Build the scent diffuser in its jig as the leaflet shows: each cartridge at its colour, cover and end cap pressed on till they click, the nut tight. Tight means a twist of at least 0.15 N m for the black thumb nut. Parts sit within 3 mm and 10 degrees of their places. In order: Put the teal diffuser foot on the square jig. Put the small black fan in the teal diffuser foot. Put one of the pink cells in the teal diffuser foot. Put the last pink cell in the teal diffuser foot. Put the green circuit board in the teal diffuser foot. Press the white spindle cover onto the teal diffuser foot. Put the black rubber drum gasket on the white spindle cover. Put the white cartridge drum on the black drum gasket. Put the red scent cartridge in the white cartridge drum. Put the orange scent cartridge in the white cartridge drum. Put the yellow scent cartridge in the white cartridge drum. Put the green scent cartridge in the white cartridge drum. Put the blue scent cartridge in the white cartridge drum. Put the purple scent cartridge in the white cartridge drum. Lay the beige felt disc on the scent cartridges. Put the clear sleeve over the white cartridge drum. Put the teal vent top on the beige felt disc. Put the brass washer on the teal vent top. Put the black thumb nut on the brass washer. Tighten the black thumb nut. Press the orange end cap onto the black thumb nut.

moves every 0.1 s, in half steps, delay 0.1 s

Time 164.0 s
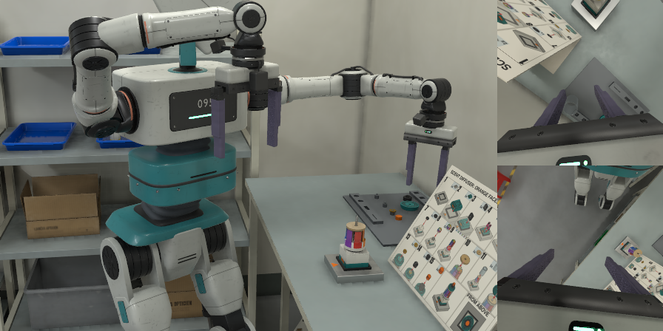C519 R500593544500600500577500563128e427539536 L625646636499600500414499551070e579586695

L594542551e509502465
L566558533
L536570517
L515560506
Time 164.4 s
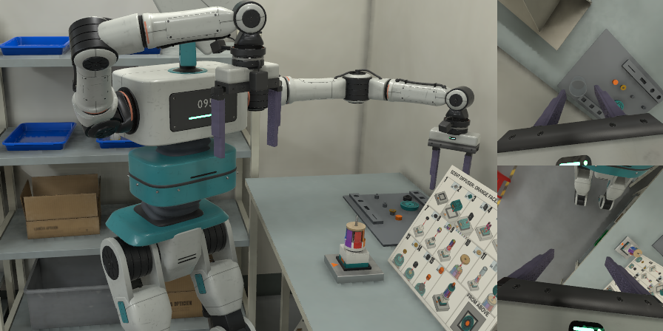C519 R500593544500600500577500563128e427539536 L644657648499600500414499551070e581589687

L504538499
L500518498
hold
hold
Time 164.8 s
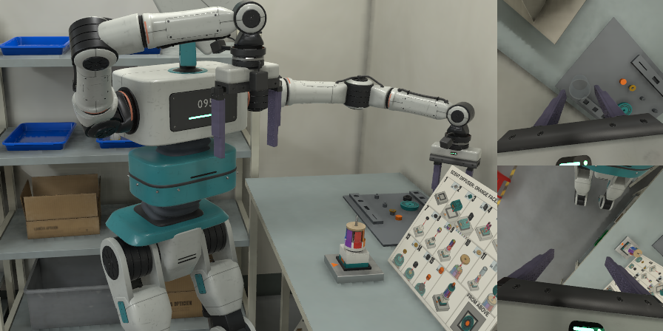C519 R500593544500600500577500563128e427539536 L645664649500600500414500552070e581590686

hold
hold
L500510498
L500522498
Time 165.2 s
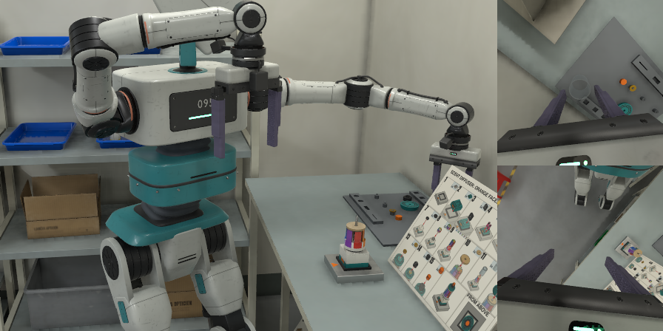C519 R500593544500600500577500563128e427539536 L645665649500600500414500551070e581590686

L500534498
L500542500
L500534500
L500522500
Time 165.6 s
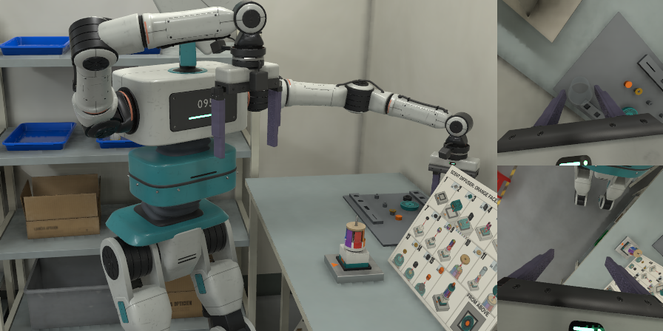C519 R500593544500600500577500563128e427539536 L645673649500600500414500551070e581594685

L500512498
hold
hold
L500498500500500500476
hold
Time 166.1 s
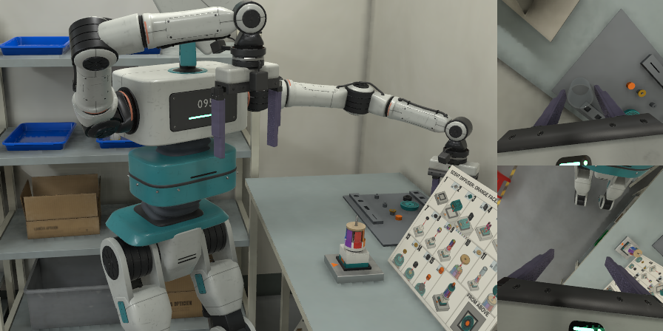C519 R500593544500600500577500563128e427539536 L645675648500600500414500551070e581594684

hold
hold
hold
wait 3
L498484500
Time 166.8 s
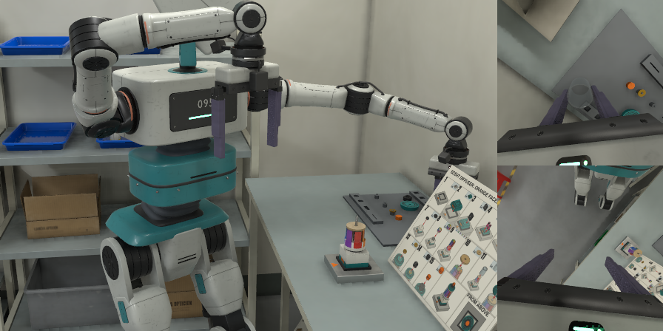C519 R500593544500600500577500563128e427539536 L646674648500600500414500551057e581594685

L496462499
L489432492
L474412482e497466524
L447416462e496470528
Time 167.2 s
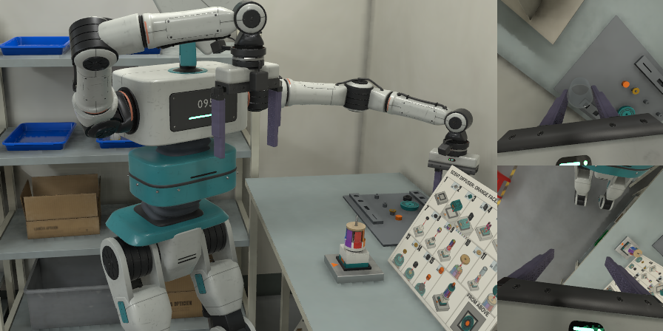C519 R500593544500600500577500563128e427539536 L644663647500600500414500551057e580589689

L423432445e493478523
L410446433e496486514
L405452430e497488506
L403454430e501488494
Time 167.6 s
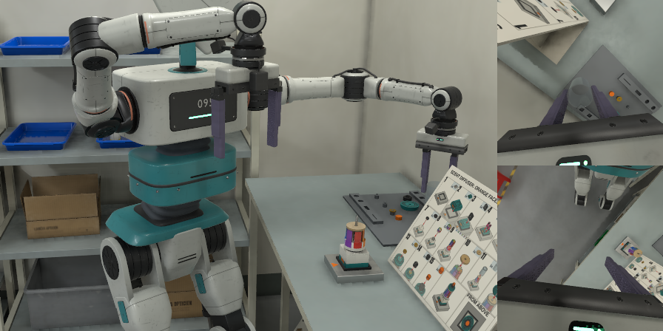C519 R500594544500600500578500563128e427539536 L627649634501600500414501551057e579585693

L401454428e505488480
L401456428e506484473
L401456428500502502500
L401456428
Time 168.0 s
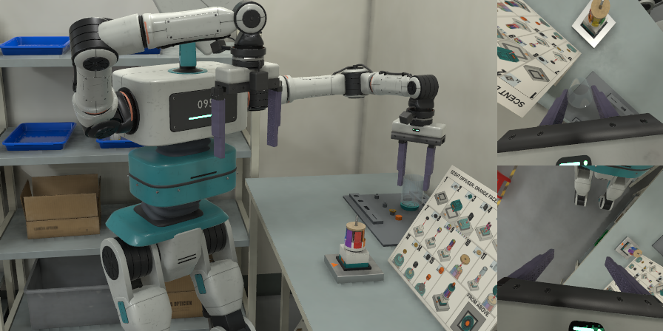C519 R500593544500600500577500563128e427539536 L608640621501600500414501551057e580583690

L403454428
L403454428
L405458430
L412470435e499478435
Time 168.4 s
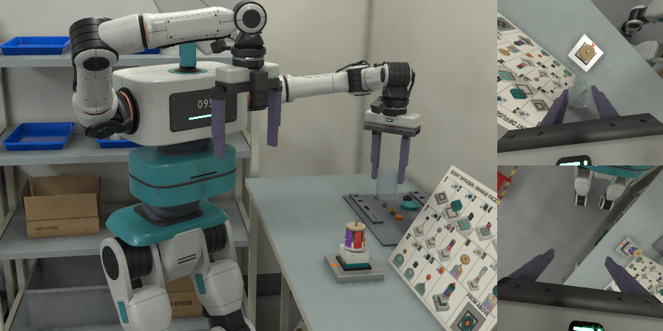C519 R500593544500600500577500563128e427539536 L587629604501600500415501552057e582579678

L423488443e496480441
L447522460
L471552478
L487554492
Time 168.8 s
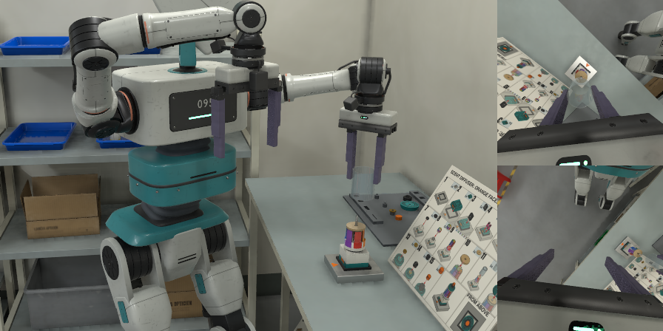C519 R500593544500600500577500563128e427539536 L571627592501600500415501552057e581576665

L496536497
L500518500
hold
hold
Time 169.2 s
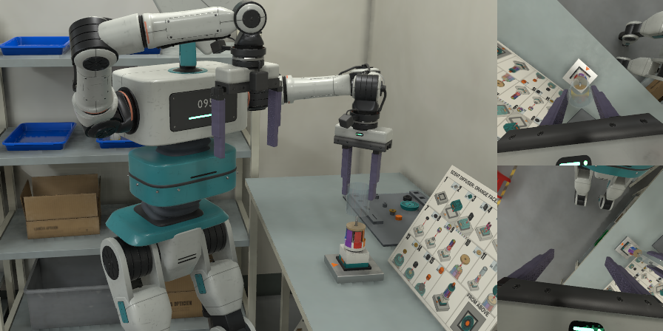C519 R500593544500600500577500563128e427539536 L569636591500600500415500552057e582579664

hold
hold
L500514500
L500532500
L502548500
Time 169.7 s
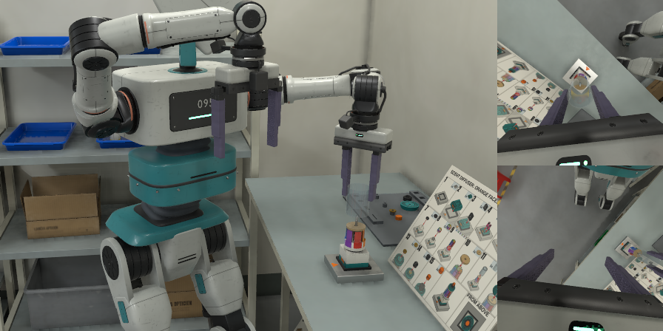C519 R500593544500600500577500563128e427539536 L569638591500600500415500552057e582581665

L502558500
L500560500
L498552500
L500538500
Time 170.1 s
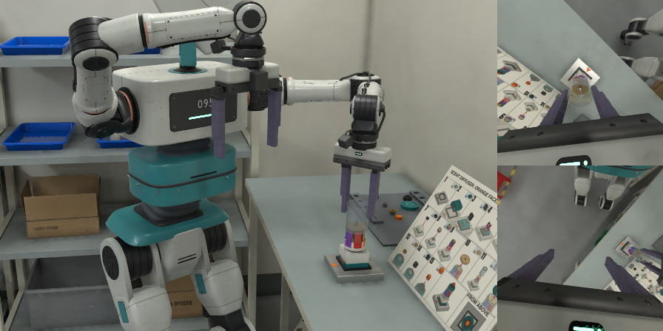C519 R500593544500600500577500563128e427539536 L569651591500600500415500552057e582586665

L500524500e500500502
L500510500e500496500
hold
hold
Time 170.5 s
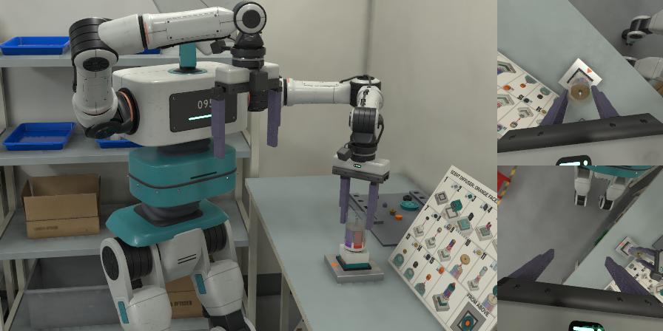C519 R500593544500600500577500563128e427539536 L569655591500600500415500552057e582586665

hold
hold
L500512500
L500524500
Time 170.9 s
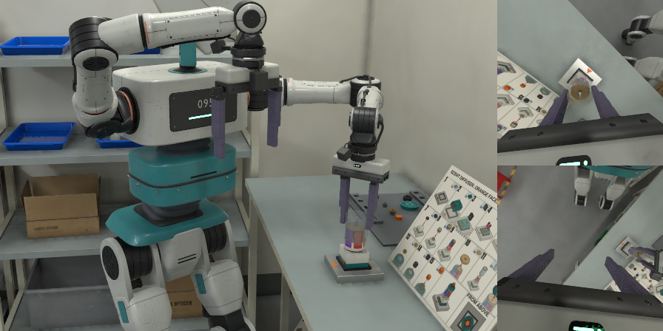C519 R500593544500600500577500563128e427539536 L569656591500600500415500552057e582587665

L500526500
L500520500
L500512500
hold
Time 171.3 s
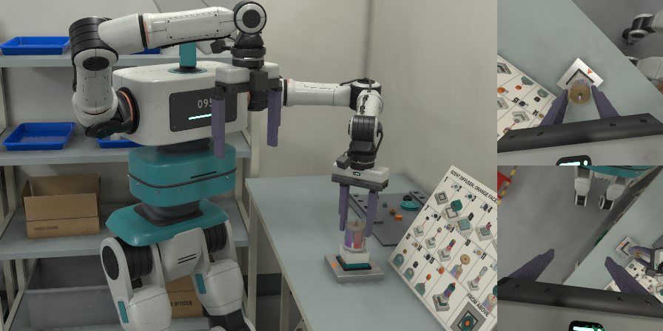C519 R500593544500600500577500563128e427539536 L569661591500600500415500552057e582589665

hold
L500500500500502500510
L500500500500502500506
hold
hold
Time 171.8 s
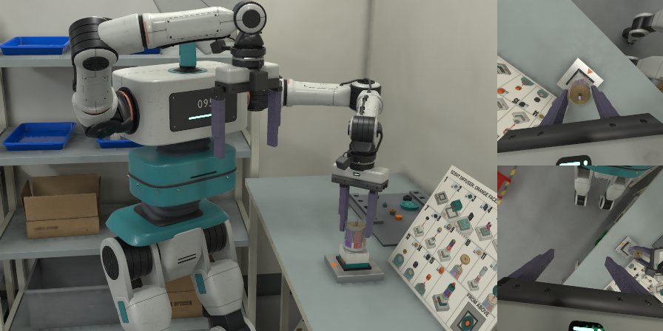C519 R500593544500600500577500563128e427539536 L569661591500600500415500553067e582589665

hold
hold
hold
hold
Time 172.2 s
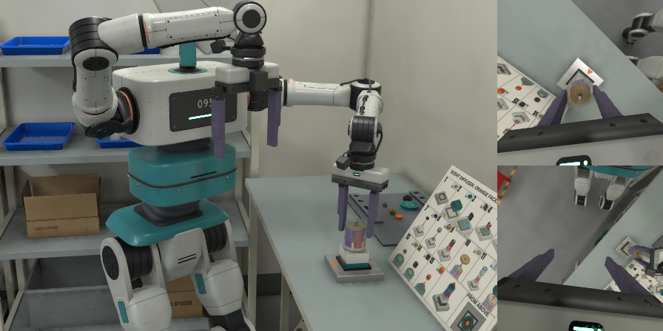C519 R500593544500600500577500563128e427539536 L569661591500600500415500553063e582589665

hold
L500484500
L500460500
L500426500
L503404505
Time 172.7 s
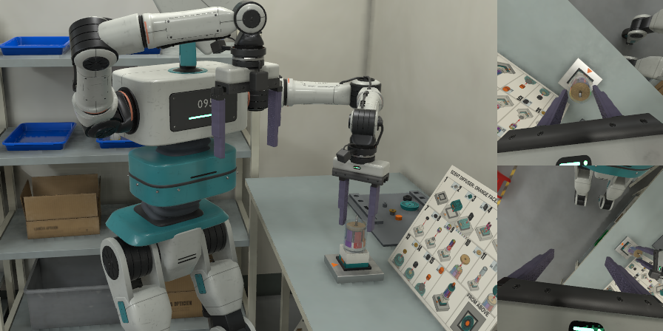C519 R500593544500600500577500563128e427539536 L569652591500600500415500553063e582585665

L515412522
L526436544502500500507e500474544
L544476573e500492577
L560510595500502500500e494510600
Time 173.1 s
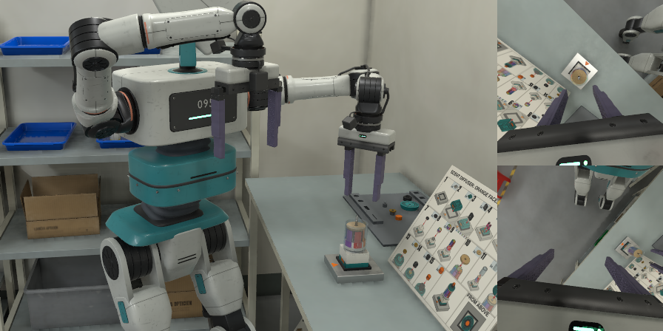C519 R500594544500600500577500563128e427539536 L573637598501600500415501553063e582581670

L564526606500504502500
L566530608
L566530608502502500500
L566530608
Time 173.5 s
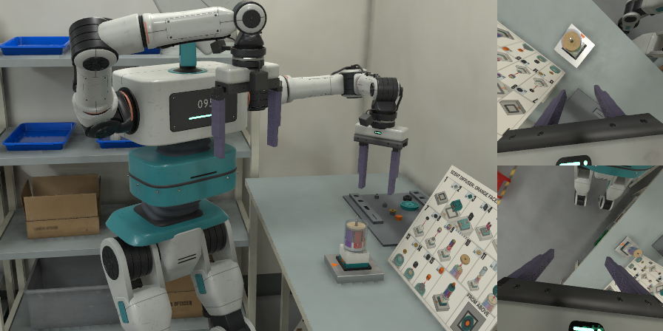C519 R500593544500600500577500563128e427539536 L589644625499600499416500555070e577585699

L568530606502502498500
L566532606502504498500
L566530608
L566530608500502500500
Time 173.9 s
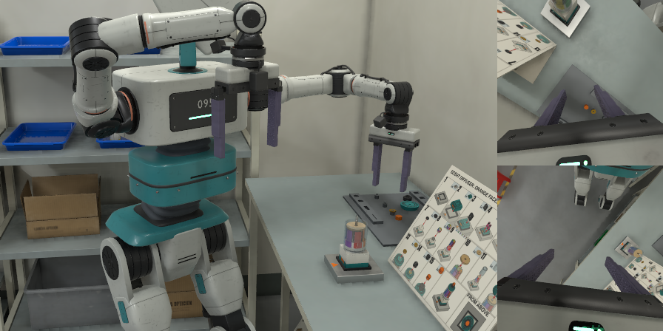C519 R500593544500600500577500563128e427539536 L604651649500600500418500557070e568588715

L568530606500502500500
L568530606
L566530608502504498500
L564532606e486506516
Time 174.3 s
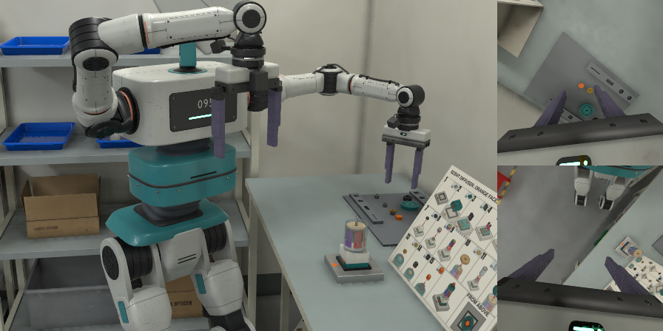C519 R500593544500600500577500563128e427539536 L616657670499600499418500558070e563588722

L563540600500502498500
L556550589500502498500
L540564562
L522572531
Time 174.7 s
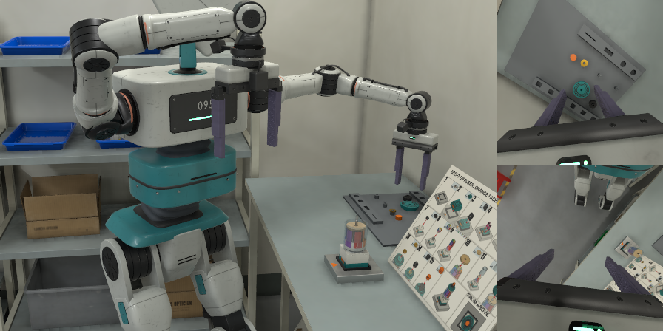C519 R500593544500600500577500563128e427540536 L629667691499600499419500559070e561589723

L509560509
L502540500
L500518498
hold
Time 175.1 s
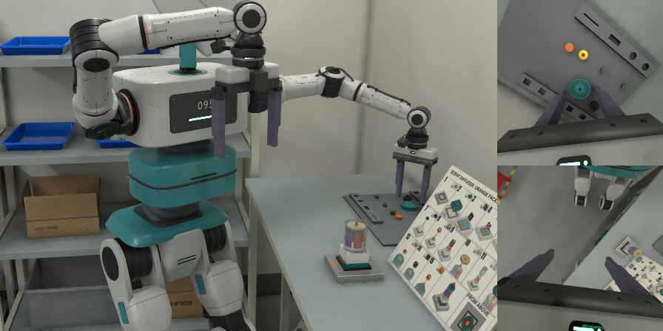C519 R500593544500600500577500563128e427540536 L631678694500600500420500559070e564589721

hold
L500500500
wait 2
L500510500
L500520498
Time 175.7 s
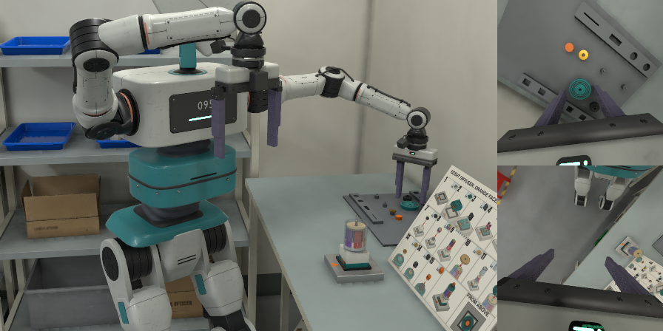C519 R500593544500600500577500563128e427540536 L630679694500600500420500559070e564589721

L500524498
L500520500
L500512500
hold
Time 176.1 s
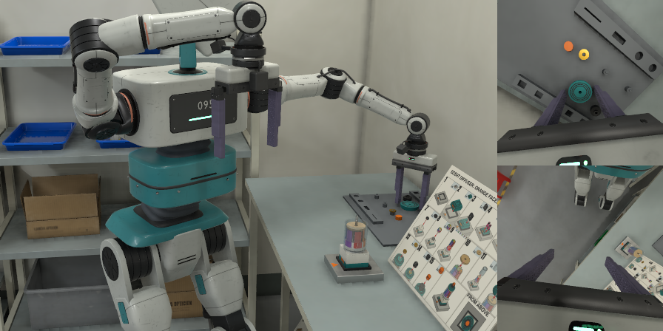C519 R500593544500600500577500563128e427540536 L631683694500600500420500559070e565590720

hold
L500500500500502500476
hold
hold
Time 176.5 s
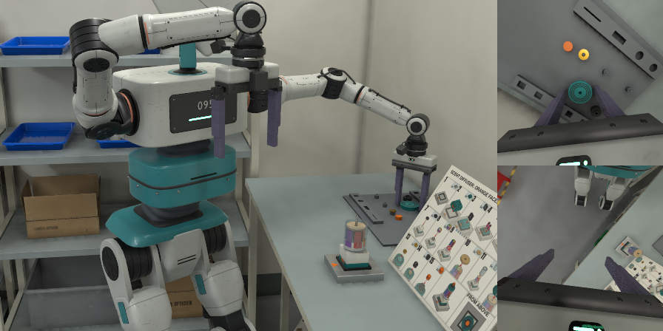C519 R500593544500600500577500563128e427540536 L630683694500600500420500560070e565590720

hold
hold
hold
hold
hold
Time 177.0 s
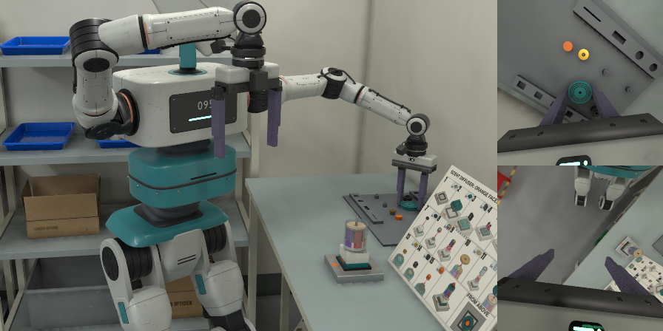C519 R500593544500600500577500563128e427540536 L630683694500600500420500560057e565590720

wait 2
L500484500
L498464498
L493436489
L485418476
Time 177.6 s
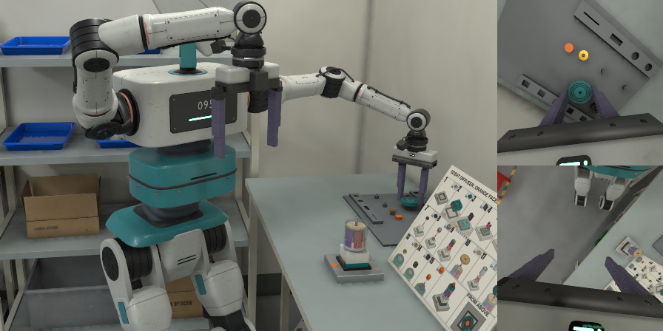C519 R500593544500600500577500563128e427540536 L630678693500600500420500560057e564589721

L467422447500498502500
L450438422
L442452407502498502500
L439462401500498502500
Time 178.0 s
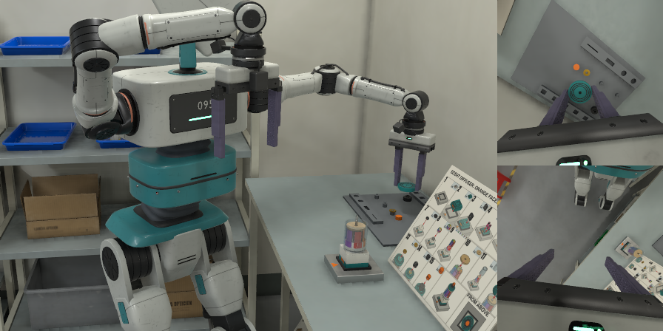C519 R500593544500600500577500563128e427540536 L621661677500600500419500559057e562588723

L437466398500498502500
L435466398500498502500
L437464398498498502500
L437464398498498502500
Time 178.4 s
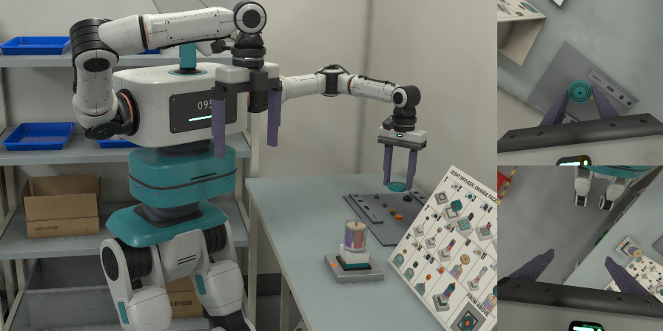C519 R500593544500600500577500563128e427540536 L607653655500600500418500558057e566588718

L437464398500498502500
L439464399500498500500
Re500500500 L439464399500496500500e538492429
L437464400
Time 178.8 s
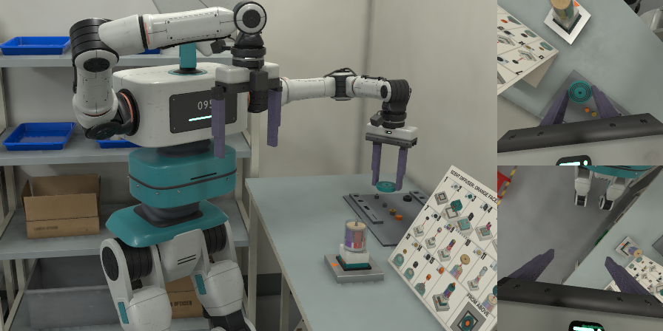C519 R500593544500600500577500563128e427540536 L594645632500600501417500556057e575588704

L437464400
L437466400498498502500
L439464401
L441466401500498500500e514480401
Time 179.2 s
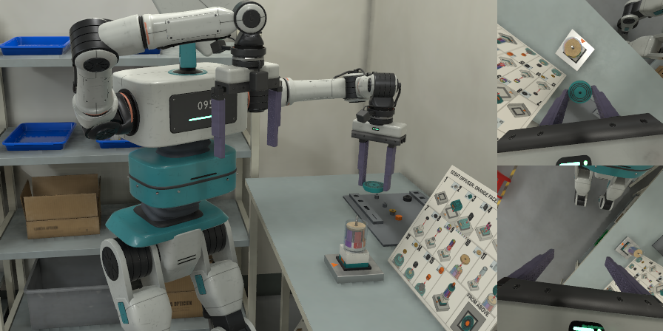C519 R500593544500600500577500563128e427540536 L582638612500600500416500554057e580587688

L444482409500498500500
L452500423
L469530447
L482554471498498500500
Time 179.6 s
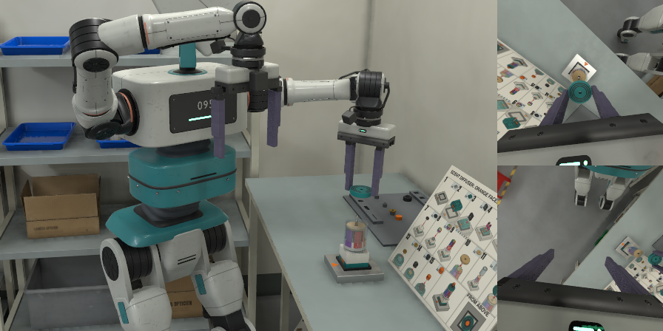C519 R500593544500600500577500563128e427540536 L570637593500600501416500554057e582584665

L493552489
L498536498
L500518500
hold
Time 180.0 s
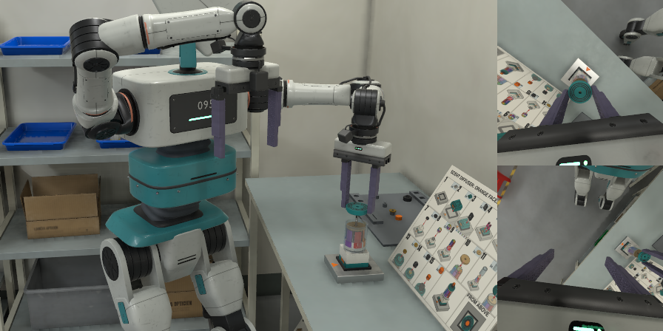C519 R500593544500600500577500563128e427540536 L569645591500600500415500553057e582588664

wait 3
L500506500
L502512500500500502500
L502516502
L500514500
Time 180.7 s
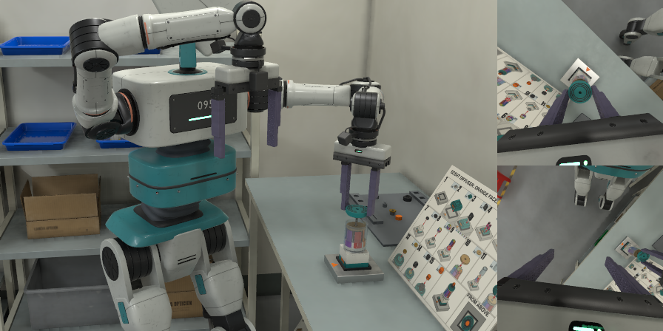C519 R500593544500600500577500563128e427540536 L569647591500600500415500553057e582589665

L498508500
hold
hold
hold
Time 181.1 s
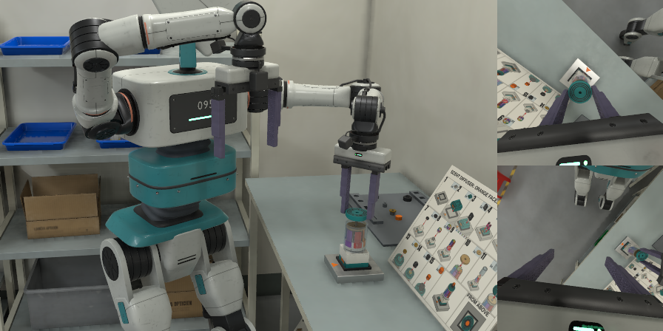C519 R500594544500600500577500563128e427540536 L569649591499600500415499553057e582589665

L500512500
L500524500
L500526500
L500520500
